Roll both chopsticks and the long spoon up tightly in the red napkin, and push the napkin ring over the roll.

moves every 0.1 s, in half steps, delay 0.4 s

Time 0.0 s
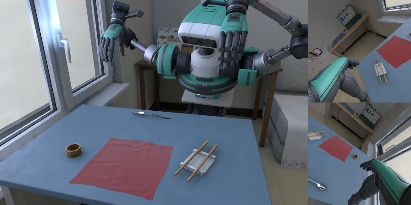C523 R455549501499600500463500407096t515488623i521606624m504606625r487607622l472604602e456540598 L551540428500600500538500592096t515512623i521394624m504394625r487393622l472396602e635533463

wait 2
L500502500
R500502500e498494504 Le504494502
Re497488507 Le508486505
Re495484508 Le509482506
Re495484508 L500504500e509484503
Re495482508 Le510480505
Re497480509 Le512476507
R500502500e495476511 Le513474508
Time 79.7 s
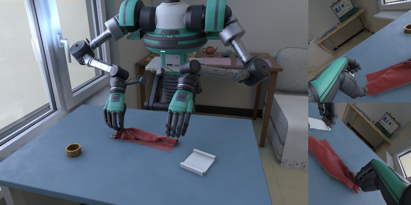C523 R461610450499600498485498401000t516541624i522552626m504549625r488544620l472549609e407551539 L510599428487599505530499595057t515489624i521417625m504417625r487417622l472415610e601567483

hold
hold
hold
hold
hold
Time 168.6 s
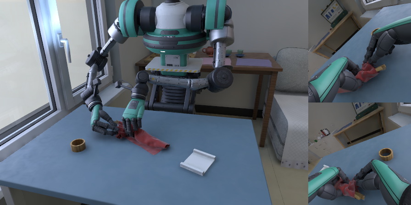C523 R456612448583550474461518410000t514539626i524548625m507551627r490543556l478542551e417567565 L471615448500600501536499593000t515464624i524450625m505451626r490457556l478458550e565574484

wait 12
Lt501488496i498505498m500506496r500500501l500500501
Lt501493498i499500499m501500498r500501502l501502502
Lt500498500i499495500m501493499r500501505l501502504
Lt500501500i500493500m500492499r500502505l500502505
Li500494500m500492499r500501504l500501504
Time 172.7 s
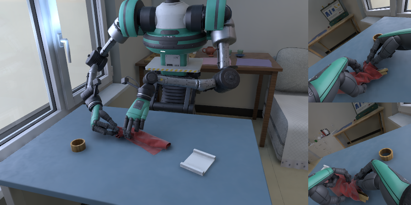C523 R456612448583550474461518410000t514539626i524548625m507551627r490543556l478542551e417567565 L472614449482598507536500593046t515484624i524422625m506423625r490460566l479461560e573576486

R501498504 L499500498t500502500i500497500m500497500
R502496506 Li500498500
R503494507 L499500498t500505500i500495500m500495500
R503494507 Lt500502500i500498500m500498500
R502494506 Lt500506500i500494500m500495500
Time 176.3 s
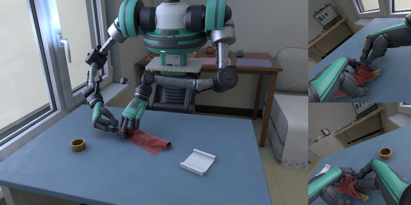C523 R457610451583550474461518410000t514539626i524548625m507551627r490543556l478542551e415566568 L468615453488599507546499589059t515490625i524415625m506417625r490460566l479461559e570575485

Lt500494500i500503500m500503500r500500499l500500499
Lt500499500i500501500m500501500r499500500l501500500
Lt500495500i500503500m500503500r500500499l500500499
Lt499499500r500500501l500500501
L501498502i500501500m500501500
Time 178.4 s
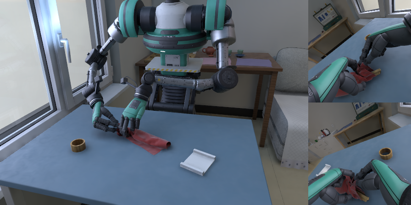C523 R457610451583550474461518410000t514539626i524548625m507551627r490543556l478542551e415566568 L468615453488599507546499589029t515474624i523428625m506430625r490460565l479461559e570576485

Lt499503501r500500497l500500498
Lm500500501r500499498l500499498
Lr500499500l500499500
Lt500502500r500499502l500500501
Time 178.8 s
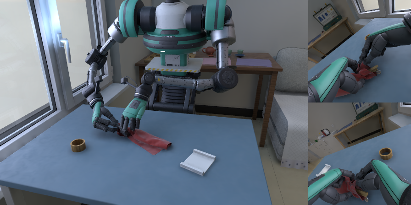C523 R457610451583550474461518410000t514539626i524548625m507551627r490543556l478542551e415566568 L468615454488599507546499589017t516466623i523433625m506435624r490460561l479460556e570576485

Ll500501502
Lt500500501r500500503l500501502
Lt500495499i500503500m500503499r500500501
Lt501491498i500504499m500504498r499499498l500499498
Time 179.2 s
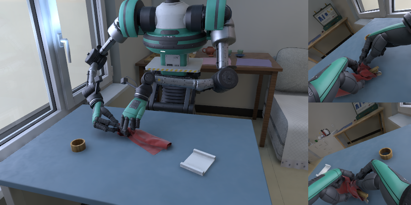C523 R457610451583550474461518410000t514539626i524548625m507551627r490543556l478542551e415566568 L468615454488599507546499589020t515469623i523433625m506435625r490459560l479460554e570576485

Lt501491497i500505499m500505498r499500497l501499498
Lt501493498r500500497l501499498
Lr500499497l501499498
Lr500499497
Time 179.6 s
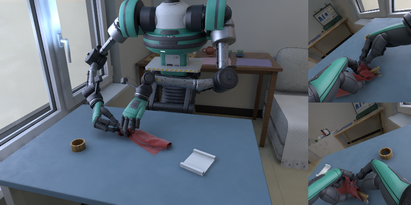C523 R457610451583550474461518410000t514539626i524548625m507551627r490543556l478542551e415566568 L468615454488599507546499589017t515467623i523434625m506436625r490459562l478461556e570576485

Li500502500m500502500l500500498
Lt500498500r500499498l500499498
hold
Lt500497500i499502500m500503500l500499499
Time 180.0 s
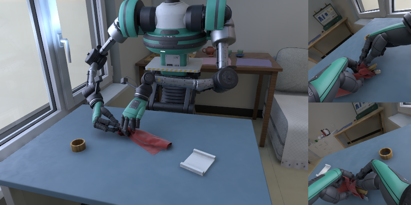C523 R457610451583550474461518410000t514539626i524548625m507551627r490543556l478542551e415566568 L468615454488599507546499589007t516461621i523437624m506439623r490458558l479459553e570576485

Lt499505502i500499501m500500501r500502510l501503509
Lt499503502i500502501m500503501
Lt499501502m500503501
Li500504500m500504500l500500502
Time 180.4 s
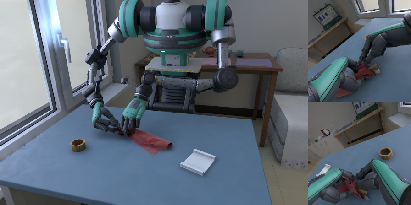C523 R457610451583550474461518410000t514539626i524548625m507551627r490543556l478542551e415566568 L468615454488599507546499589006t516460622i524439624m507440624r490457556l478458551e570576485

Lt500496500i500505500m500505500
Lt500495500i500505500m500506500
Lt500494500i500506500
Lt500493499i500507499m500507499
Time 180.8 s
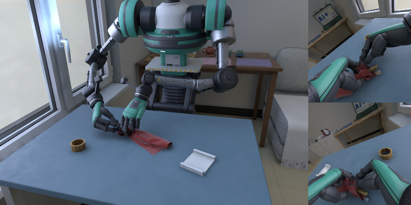C523 R457610451583550474461518410000t514539626i524548625m507551627r490543556l478542551e415566568 L468615454488599507546499589008t515464624i523440625m507441625r490459566l479461560e570576485

Lt500495499i500507499m499508499
Lt500496499i500508499m499508499
Lt500491497i499504498m499505497
Lt501484496i498506498m499506496r500500498l500500498
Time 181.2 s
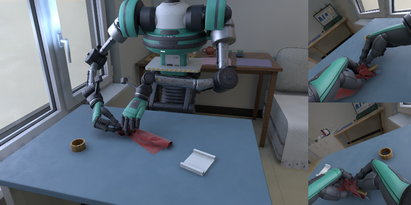C523 R457610451583550474461518410000t514539626i524548625m507551627r490543556l478542551e415566568 L468615453488599507546499589004t515463626i524443626m507445627r490459566l479461560e570576485

Lt501479494i497508497m499508495r500500497
Ll501500497
Lr500500497
Lr500500497l501499497
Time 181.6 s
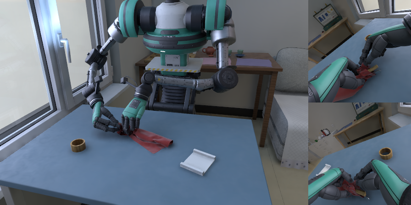C523 R457610451583550474461518410000t514539626i524548625m507551627r490543556l478542551e415566568 L468615453488599507546499589002t515465626i525447626m507447627r490459566l479461560e570576485

hold
Lr500500497l500500498
Ll500500498
Lr500499497l500500498
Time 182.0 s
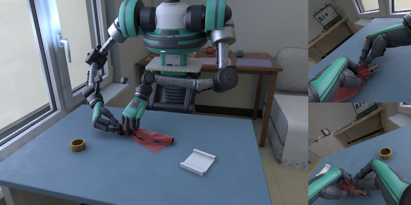C523 R457610451583550474461518410000t514539626i524548625m507551627r490543556l478542551e415566568 L468615454488599507546499589002t515463626i525446627m506447627r490459563l479461557e570576485

Ll500499498
Lr500499498l500499498
Lr499499498
Ll500499499
hold
Lr500499499
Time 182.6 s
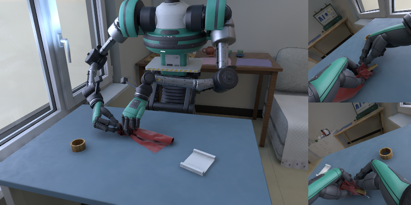C523 R457610451583550474461518410000t514539626i524548625m507551627r490543556l478542551e415566568 L468615454488599507546499589002t515463626i525446627m506447627r490459558l479459552e570576485

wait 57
R499500498m499493496
R499500496t501511497i498497499m499495497r500499502l500499501
R499500496t501503498i499504500m500502498r500498506l501498505
R499500496m500500498r500497507l501498508
R497502497t501497498i501511501m500506498r500499508
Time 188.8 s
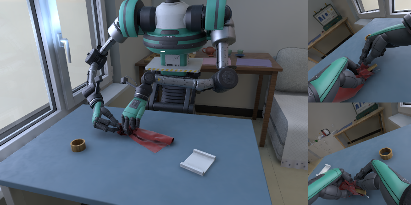C523 R457610451583550474461518410000t514539626i524548625m507551627r490543556l478542551e415566568 L468615454488599507546499589002t514463626i525446627m506447627r490457556l478459551e570576485

Rt502501499i501507501m500502500
R491498499t502496499i501512498m500508500l500500502
R484494502t500498500i500503499m500503500
R475490503t500492500i500507499m500507500r500500501
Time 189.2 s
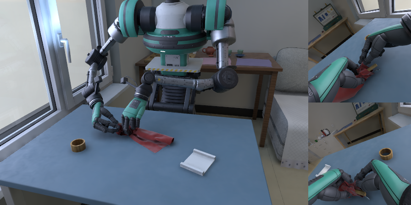C523 R457610450583550474461518410000t514538625i523551626m506553625r490540563l479539558e416566567 L468615454488599507546499589002t514463626i525446627m506447627r490457556l478459551e570576485

R469486503t500496500i500502500m500503500
R464480501t500492500i500507500m500508500
R461476498t500497500i500502500m500503500
R457472493t500492500i500507500m500507500
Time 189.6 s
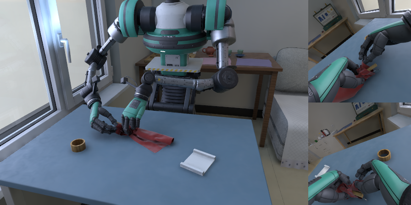C523 R454609450583550474461518410009t515535624i524560625m506559625r490540566l478539559e415565568 L468615454488599507546499589002t514463626i525446627m506447627r490457556l478459551e570576485

R459474494m500505500e484482497
R473484497
R491494499
hold
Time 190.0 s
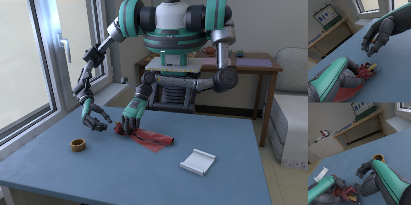C523 R445604450583550474461518410022t515529624i524565625m506565625r490540566l478539560e412562568 L468615454488599507546499589002t514463626i525446627m506447627r490457556l478459551e570576485

hold
R502506512495500504500t500502500i500499500m500498500
R505510526489500506500i500501500m500499500
R506512532488500507500t500506499i499498500m500498499r500500498l501500498
R505512530488500507500t500503500i500497500m500496500r500499500l501500500
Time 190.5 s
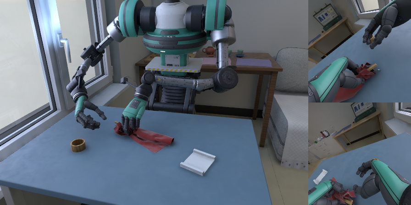C523 R442602449583550474461518410031t515524624i524569625m506570625r490540566l478539560e410560568 L468615454488599507546499589002t514463626i525446627m506447627r490457556l478459551e570576485

R506512528488500507500t500503501i500491501r500500501
R507512525488500507500t500504501i500495501m500494501r500500501l500500501
R506510521491500505500t500503500i500496500
R507510519495500504500t500504500i500494500m500495500
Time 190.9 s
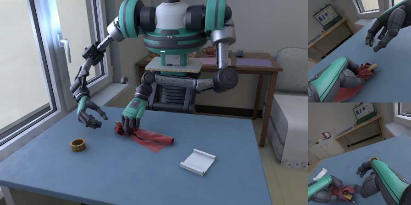C523 R442604454580552470460510409026t515527624i524569625m506568624r490540565l479539559e412560575 L468615454488599507546499589002t514463626i525446627m506447627r490457556l478459551e570576485

R508510516t500504500m500495500
R512512515i500494500m500495500
R511510513t500504500m500496500
R511508511t500505500i500495500m500495500
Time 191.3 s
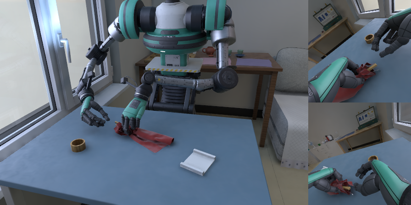C523 R443607459578553466460501408016t515531624i524562626m506562625r490540566l479539560e415561580 L468615454488599507546499589002t514463626i525446627m506447627r490457556l478459551e570576485

R510508509i500494500m500495500
R511508507t500505500m500495500
R513504500t499505500m500496500
R515502494t500502500m500499500
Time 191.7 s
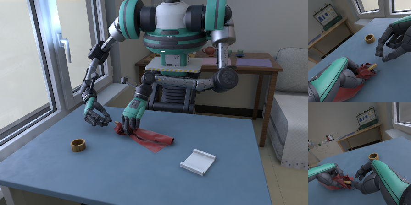C523 R446609463578553466460500408006t515535624i524556626m506557625r490540566l479539560e416562583 L468615454488599507546499589002t514463626i525446627m506447627r490457556l478459551e570576485

Rt500505498i499497498m500497498r500500499l500500499
Rt501507497i499496498m500496498r500500497l500500498
Rt501509497i499496498m500495498l500500497
Rt500504499i499498499m500498499r500500497
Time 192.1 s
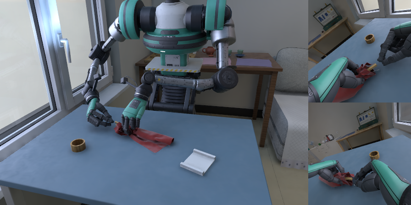C523 R448611463578553466460500408000t515540625i524551626m506551626r490540566l479539560e417562583 L468615454488599507546499589002t514463626i525446627m506447627r490457556l478459551e570576485

Rr500500497l501500498
Rl500501498
Rr500501498
hold
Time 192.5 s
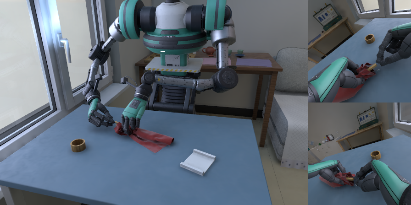C523 R449611463578553466460500408000t515542624i524550625m507550625r490540563l479539557e417562583 L468615454488599507546499589002t514463626i525446627m506447627r490457556l478459551e570576485

R502500499
R506500500
R509500501
R510500498
R511502496
R511502494
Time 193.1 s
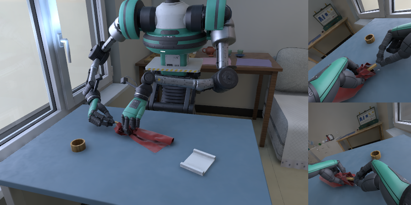C523 R450611463578553466460500408000t515541624i523550625m507550625r490541561l478540555e417562582 L468615454488599507546499589002t514463626i525446627m506447627r490457556l478459551e570576485

R509500495
R509500495
R511500496e497498493
R511500496e497500493
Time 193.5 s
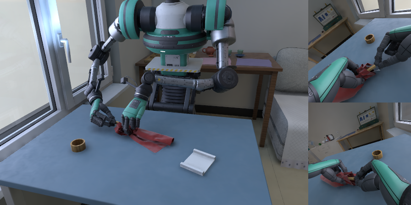C523 R452611462578553466460500408000t515541624i523550625m507550625r490541561l478540555e417563582 L468615454488599507546499589002t514463626i525446627m506447627r490457556l478459551e570576485

R511500494e497502493
R511502494i500495499e500504494
R511500494i500498500e500502494
hold
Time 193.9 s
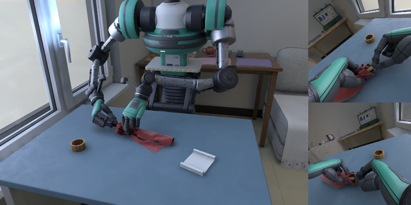C523 R454611461578553466460500408000t515541624i523550625m507550625r490541561l478540555e416563580 L468615454488599507546499589002t514463626i525446626m506447627r490457556l478459551e570575485

Rt500506498i498495498m499497499
Rt501509497i498494498m499496498r500501498l500500499
Rl500501498
Rr500501497
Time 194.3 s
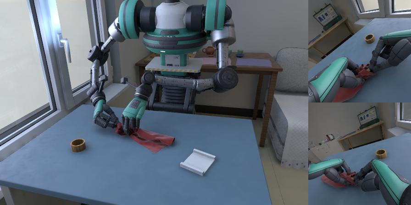C523 R456611460578553466460500408000t515541624i524549625m507550625r490541561l478540555e416563579 L468615454488599507546499589002t514463626i525446626m506447627r490457556l478459551e570576485

Rl501501498
Rt501508497i499495498r500501498l500501498
hold
Rt501504499i499497499m500499500r499501499l500500499
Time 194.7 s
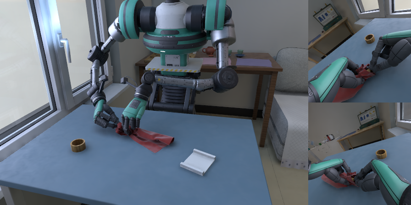C523 R456611460578553466460500408000t515541624i523548625m506549625r490542559l478541553e416563579 L468615454488599507546499589002t514463626i525446626m506447627r490457556l478459551e570576485

Ri499497499r499500501l501499501
Rr500499502l501499502
Rt501506498i499496499m500497499r500499503l501499503
Rt501509497i498495498m500496498r500500501l500500501
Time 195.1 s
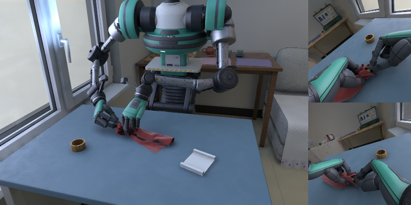C523 R456611460578553466460500408000t515541624i524548625m506549625r490543557l478542551e416563579 L468615454488599507546499589002t514463626i525446626m506447627r490457556l478459551e570576485

Rr500501499l500500499
Rr500501497
Rl500501498
hold
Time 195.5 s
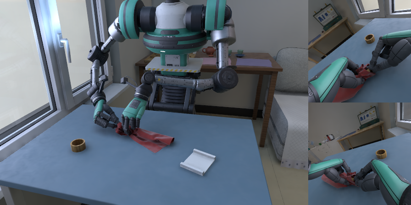C523 R456611460578553466460500408000t515541624i524548625m506549625r490542559l479541554e416563579 L468615454488599507546499589002t514463626i525446626m506447627r490457556l478459551e570576485

hold
hold
hold
Rl500500499
Rr500501499
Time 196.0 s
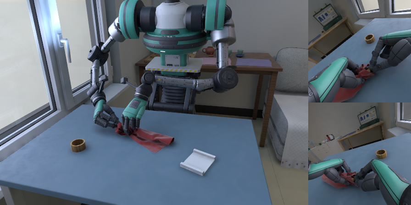C523 R456611460578553466460500408000t515542624i524548625m507549625r490543556l478542551e416563579 L468615454488599507546499589002t514463626i525446626m506447627r490457556l478459551e570576485

hold
hold
hold
hold
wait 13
